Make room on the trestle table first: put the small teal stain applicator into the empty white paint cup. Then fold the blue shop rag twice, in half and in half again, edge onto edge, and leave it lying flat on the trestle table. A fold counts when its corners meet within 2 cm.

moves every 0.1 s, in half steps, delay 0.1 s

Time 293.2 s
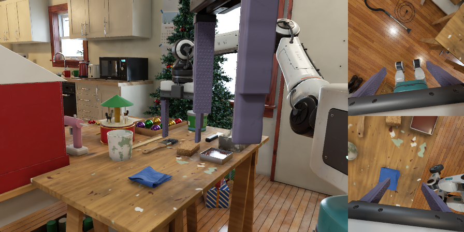C512 R508558449500600500589500454101e583478458 L515515326500600500482500598128e564463271

R437568514503500507500e442520509
R430578517502500509500e436526510
R437576516504500509493
R448566513504500509500
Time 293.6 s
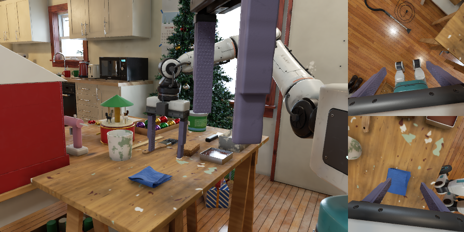C512 R495573452496600502589504454087e571482460 L515515326500600500482500598128e564463271

R465558508501500506493
R481554504
R491544502500500502497
R498532501
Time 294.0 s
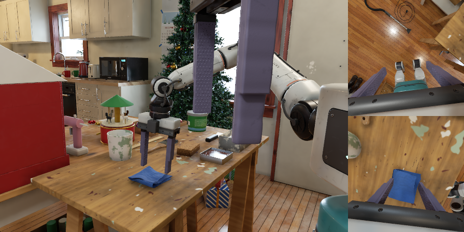C512 R489585454493600503589507454077e562488462 L515516326500600500482500598128e564463271

R500524500
R500520498502500500497
R502512499502500500496
R502504499500500500495
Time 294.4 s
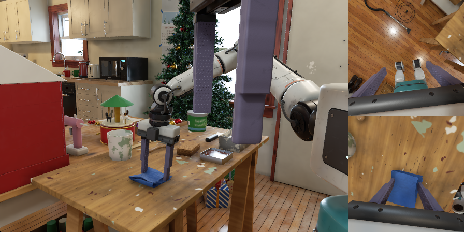C512 R489590454493600504589508454073e560490462 L515516326500600500482500598128e564463271

R504504499
R504502499500500500497
R505502497
R504502499
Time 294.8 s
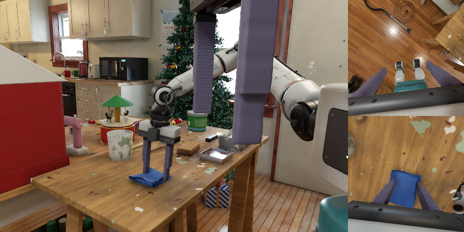C512 R489590454493600504589508454065e561490462 L515516326500600500482500598128e564463271

R504502499
R504502499
R502502499
hold
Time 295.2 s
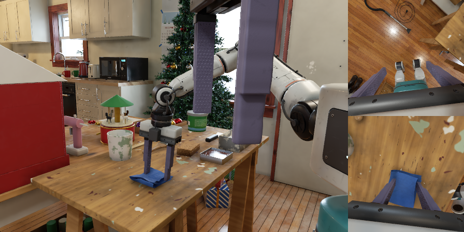C512 R490590453493600504589508454065e561490462 L515516326500600500482500598128e564463271

hold
R502502499497500497500
R502500499496500493500
R500498500496500491500
R500498498496500491500
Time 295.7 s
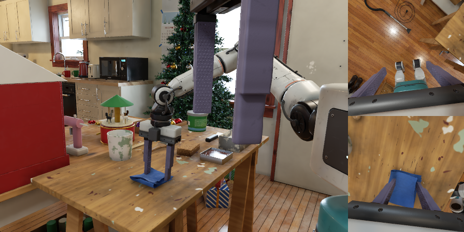C512 R490590453495600502589505454066e560491463 L515516326500600500482500598128e564463271

R500498498496500493500
R502496500496500493500
R502488500497500493500
R502476499499500496500
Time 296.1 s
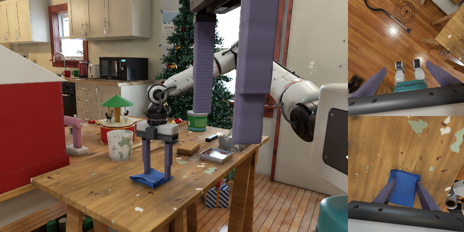C512 R491590453502600499589498454066e558492462 L515516326500600500482500598128e564463271

R507460497
R513444497500500500513
R530432493
R546424488501500502528e563460494
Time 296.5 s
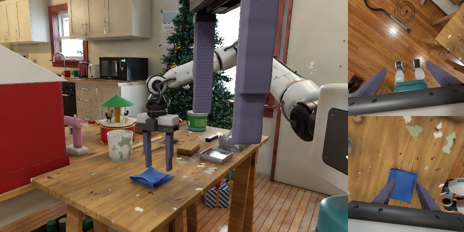C512 R492581452504600498589496454066e560489462 L515516326500600500482500598128e564463271

R558418487501500504500e576456489
R563416486501500502522e579462485
R552432489502500500500
R535452492502500500500
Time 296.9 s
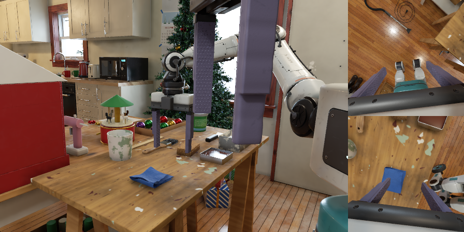C512 R504564450500600499589499454100e576481460 L515516326500600500482500598128e564463271

R517476496
hold
hold
R500500500
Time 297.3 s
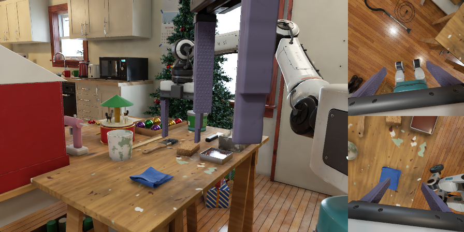C512 R509557449500600500589500454100e582479458 L515516326500600500482500598128e564463271

R500504500
R502528499498500501500
R504560499496500501500
R504586499493500503500
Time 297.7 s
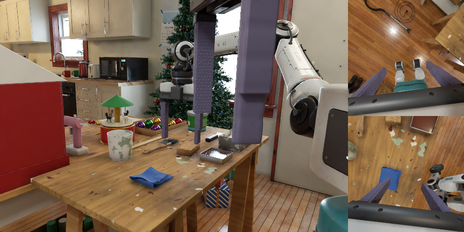C512 R509560449500600499589500454100e582479459 L515516326500600500482500598128e564463271

R505598497493500504500
R507590497495500503500e492524517
R507574497497500503500e490516510
R507556497498500501500
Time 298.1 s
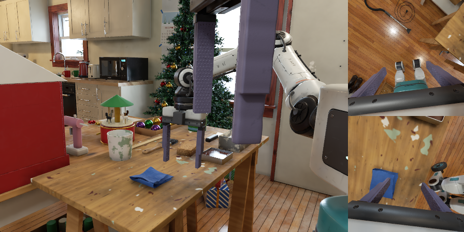C512 R510579448498600495589499454100e581486464 L515515326500600500482500598128e564463271

R507542497
R507532497
R505520497
R502510499
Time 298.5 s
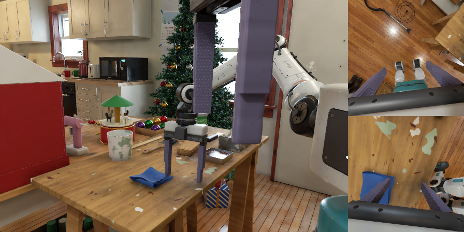C512 R512590447497600493589499454100e579489465 L515516326500600500482500598128e564463271

hold
hold
R500474500
R500448500
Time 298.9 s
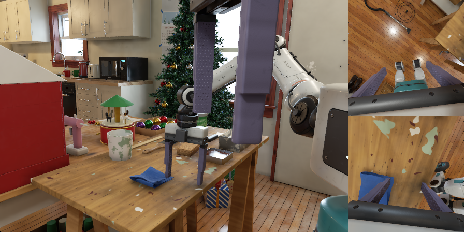C512 R512591447497600494589500454100e579489466 L515516326500600500482500598128e564463271

R498428501502500499500
R495420503505500497500
R491406504505500497500
R489400504507500496500e501466476
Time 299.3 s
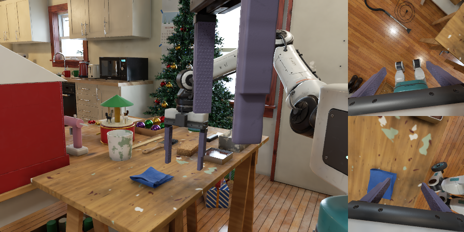C512 R511576448498600496589500454100e583484463 L515516326500600500482500598128e564463271

R491416502e497468477
R496442501505500497500e497480485
R498470501e497492493
Re499498498
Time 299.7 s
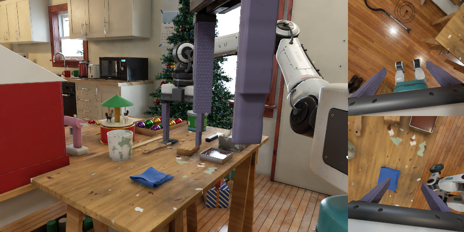C512 R510558448500600500589500454100e583479459 L515515326500600500482500598128e564463271

hold
hold
hold
hold
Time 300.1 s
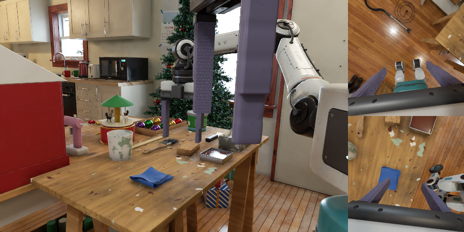C512 R509557448500600500589500454100e583478458 L515516326500600500482500598128e564463271

hold
hold
hold
hold
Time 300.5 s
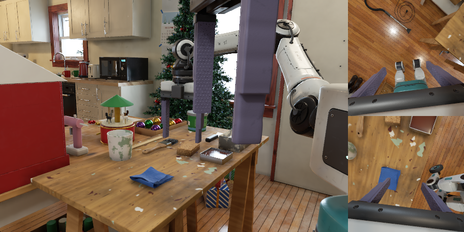C512 R509557448500600500589500454100e583478458 L515516326500600500482500598128e564463271

done
